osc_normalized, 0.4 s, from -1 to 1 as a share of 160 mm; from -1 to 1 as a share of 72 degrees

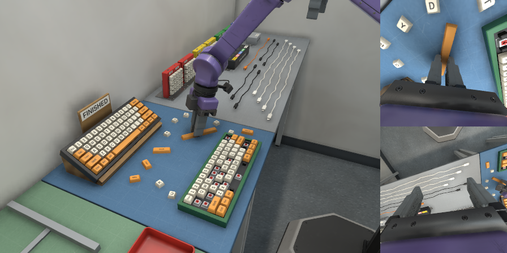R 353 -58 1146, 0 0 -100, 0 100 0, 94. L 554 287 840, 10 14 -98, -83 55 0, 14. Camera 195 877 1320, 45 -69 -56, -84 -54 0

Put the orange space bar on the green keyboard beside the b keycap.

[0.000, 0.000, 0.000, 0.000, 0.000, 0.000, -1.00, -0.075, 0.052, 0.188, 0.000, 0.000, -0.141, 0.76]
